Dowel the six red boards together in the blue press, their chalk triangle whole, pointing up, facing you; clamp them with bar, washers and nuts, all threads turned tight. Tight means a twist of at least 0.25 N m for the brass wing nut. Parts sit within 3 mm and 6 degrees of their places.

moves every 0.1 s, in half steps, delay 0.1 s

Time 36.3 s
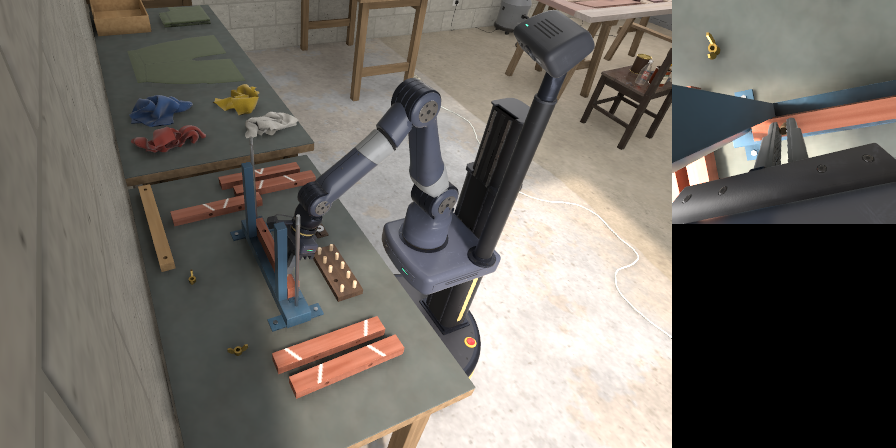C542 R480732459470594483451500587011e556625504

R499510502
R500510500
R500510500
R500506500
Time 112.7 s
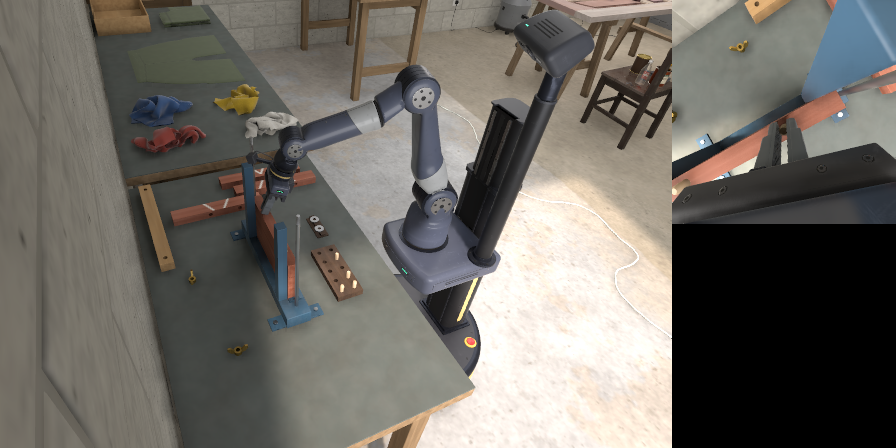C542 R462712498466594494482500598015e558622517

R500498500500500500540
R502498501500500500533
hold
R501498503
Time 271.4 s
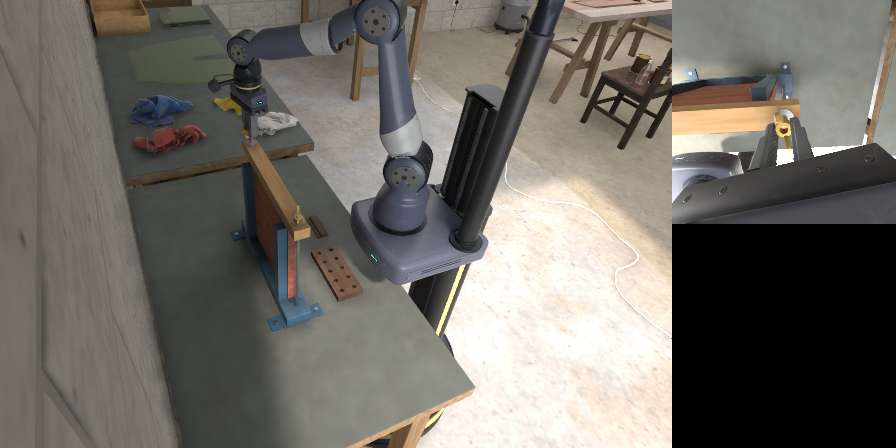C542 R452665523500600500439500579019e528574500

R502510501
R502510501
R502510501
R500510500
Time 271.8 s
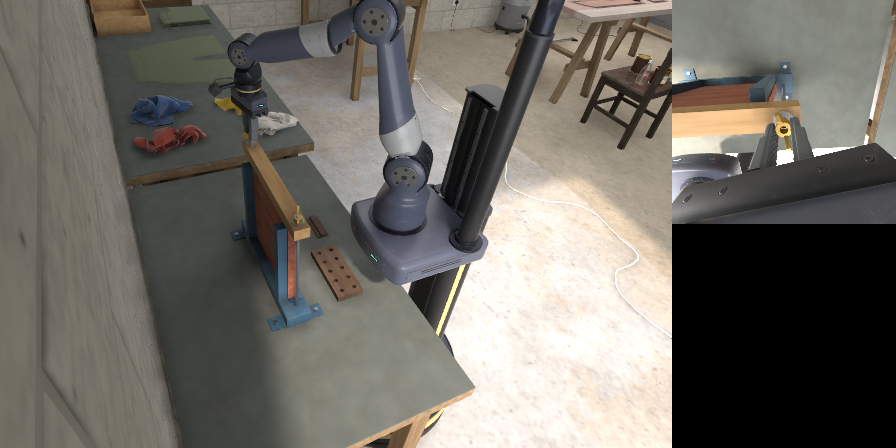C542 R452667523500600500439500579019e527575500

R500510500
hold
R502500501
hold
hold
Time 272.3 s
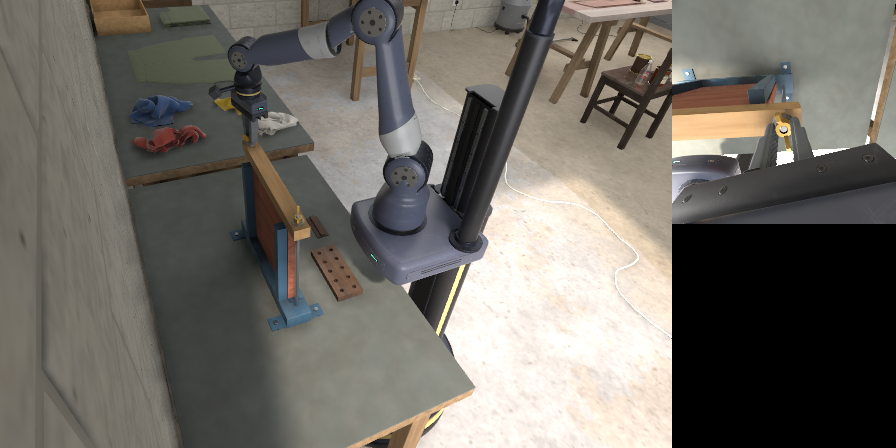C542 R452669523500600500439500579019e526575500

R502500501500542500500
R502500501500584500500
R502500501500600500500
R502500501500602500500
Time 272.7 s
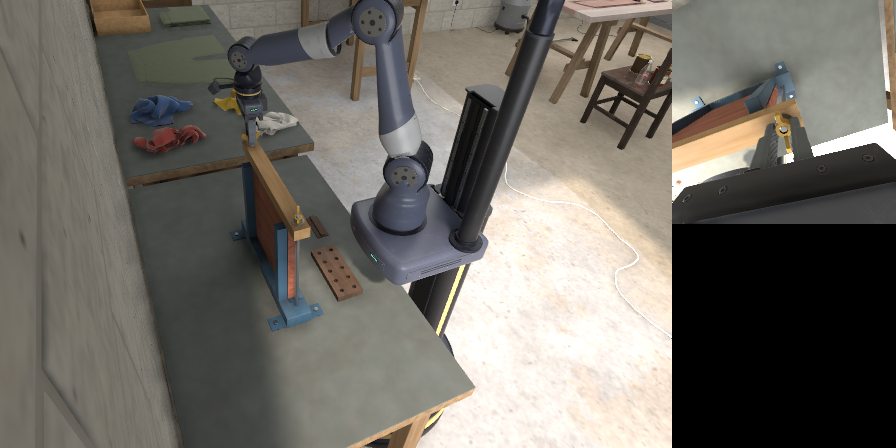C542 R452669523500600500485500599019e526575500

R502500501500602500500
R502500501502602501500
R502500501502602501500
R502500501500604500500
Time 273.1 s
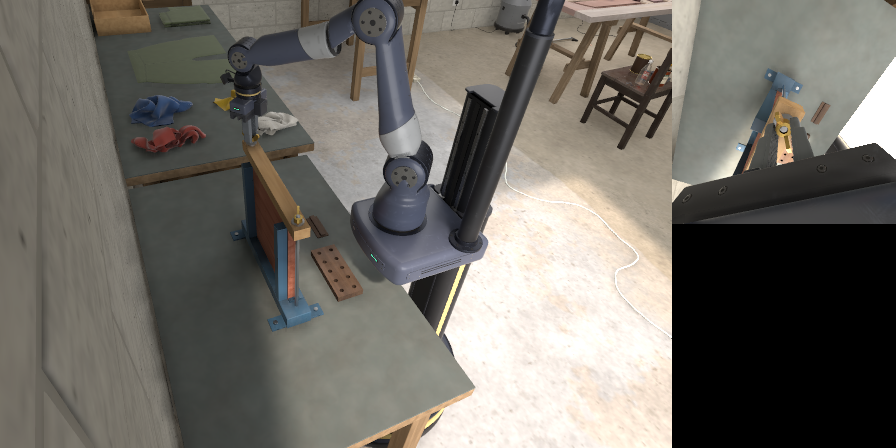C542 R452669523500600500558500582019e527575500

R500500500500602500500
R500500500500602500500
R500500500500604500500
R502500501500602500500
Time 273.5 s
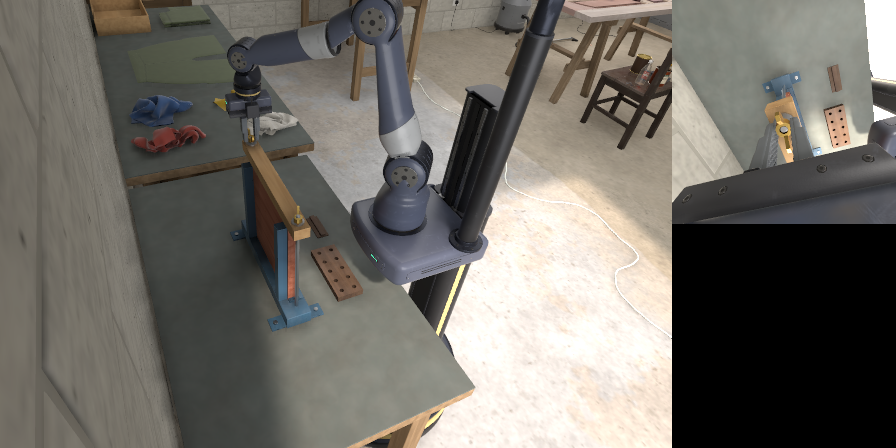C542 R452669523500600500598500519019e526575500

R502500501499602502500
R502500501500602500500
R502500501500602500500
R502500501502596501500
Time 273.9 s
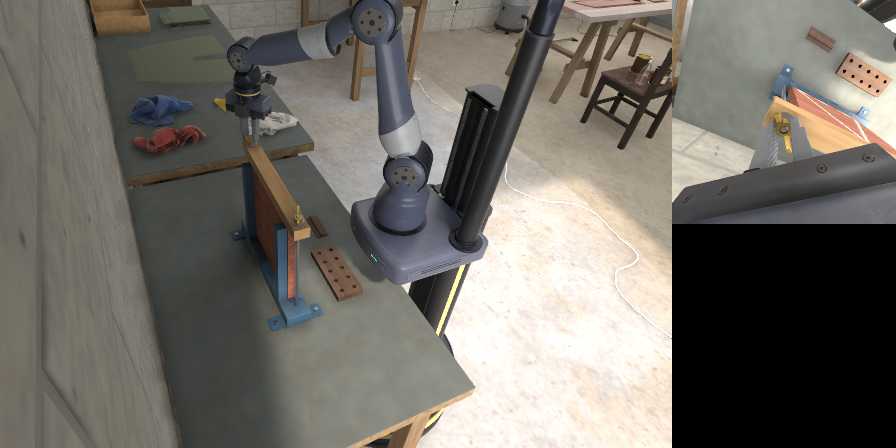C542 R452669523500600500584500446019e526575500

R502500501500560500500
R502500501500522500500
hold
hold
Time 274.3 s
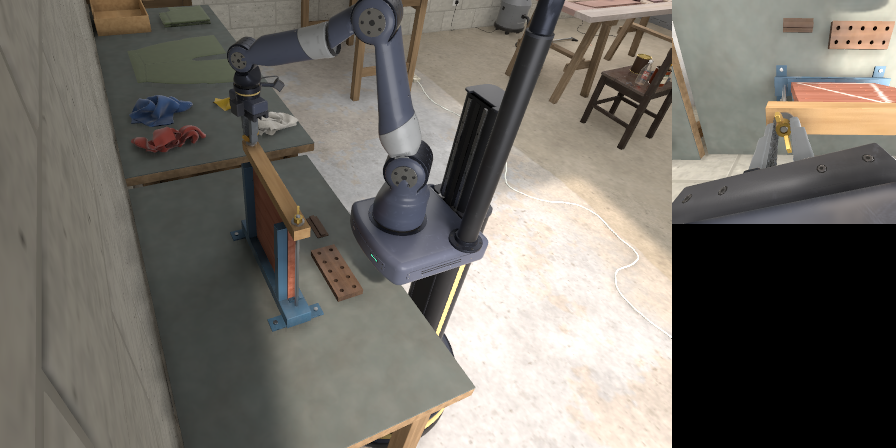C542 R452669523500600500566500425019e526575500

R502498501500500500539
hold
hold
R500498500
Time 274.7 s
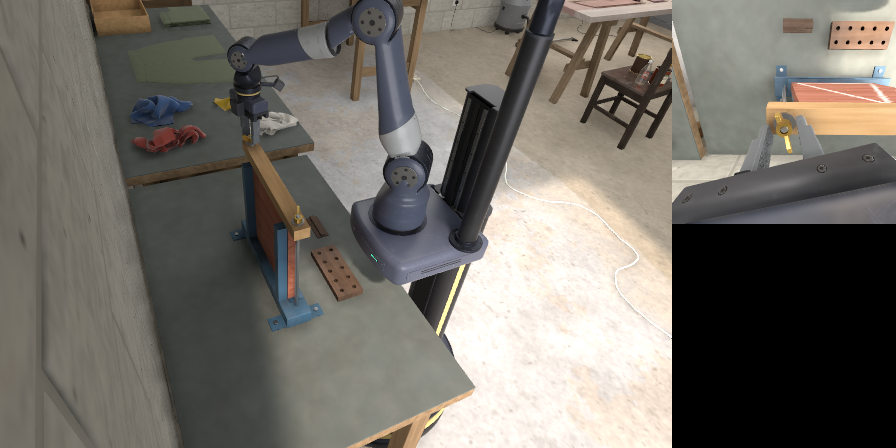C542 R452669523500600500566500425042e526575500

R500496500
R501496498
R501494498
R498494499500498500500
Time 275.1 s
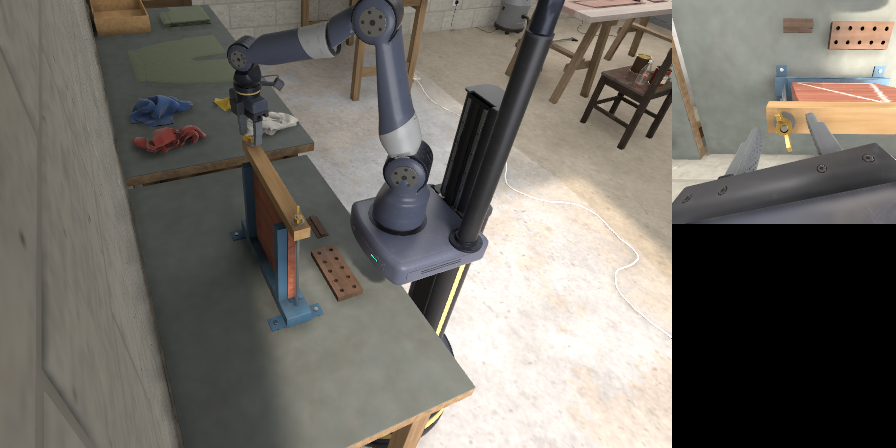C542 R452668523500600500566500425058e527575500

R483492493500492500500
R462492489500482500500
R443494499500472500500
R437498516500466500500
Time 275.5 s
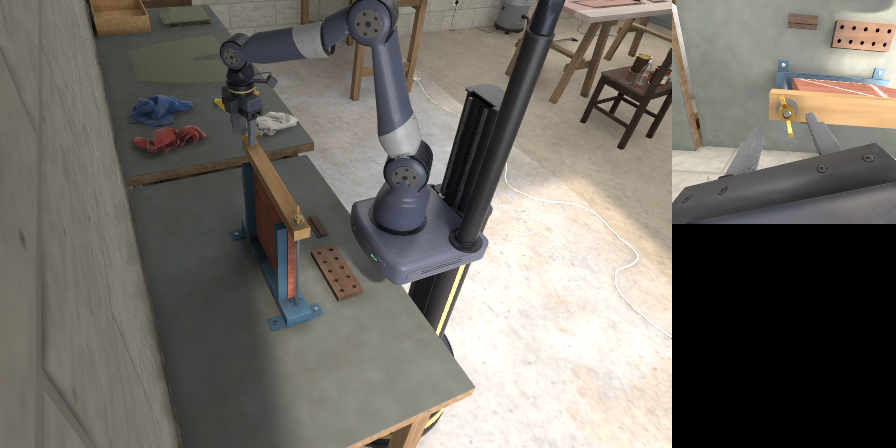C542 R444667522500600500575500434058e521577501

R453500539500464500500
R478500552502462501500
R513500549500462500500
R542500535500462500500
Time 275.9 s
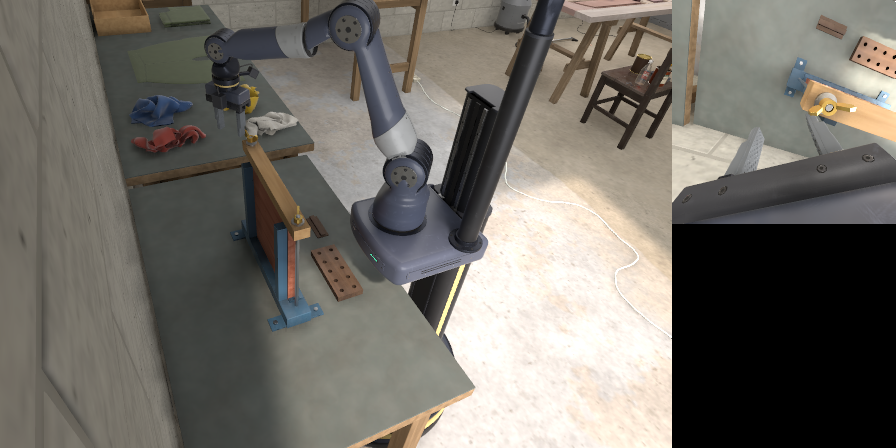C542 R439667531500600500591500458058e515580505

R557500504500464500500
R559500472500462500500
R542500444500462500500
R517498427500462500500
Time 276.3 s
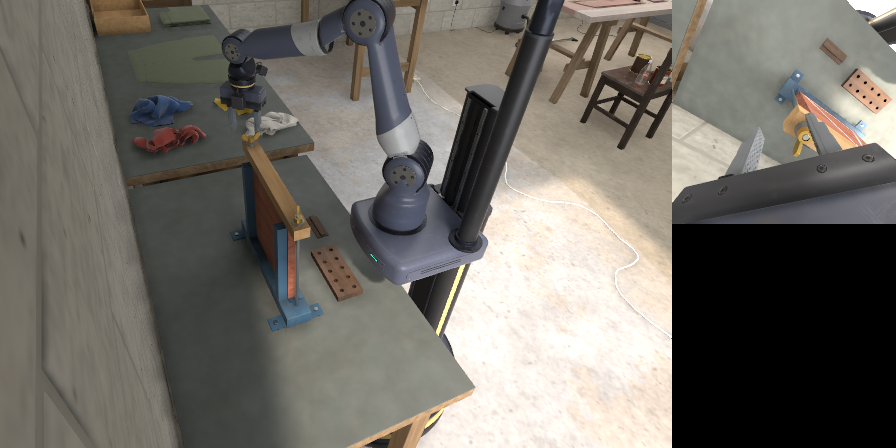C542 R449667527500600500599500485057e525576501

R481498430500464500500
R456500447500464500500
R442500479500462500500
R442500508498462499500
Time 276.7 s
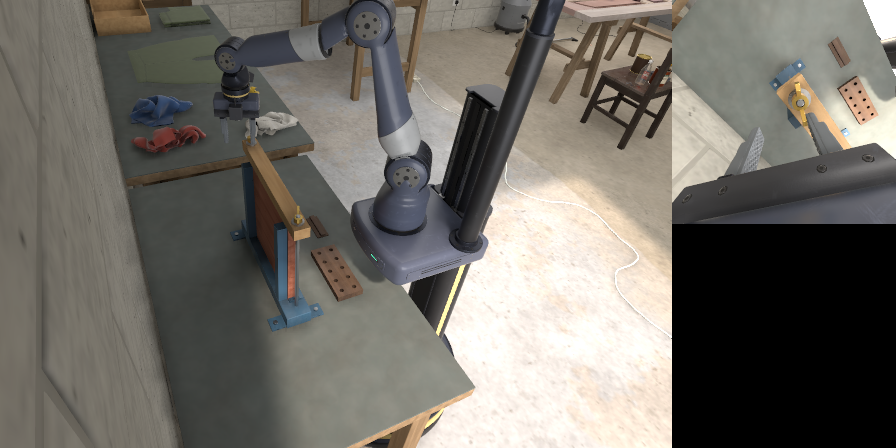C542 R442667516500600500599500513058e520577499

R461500534498462499500
R490500551500464500500
R526498548501462503500
R551500531501462503500
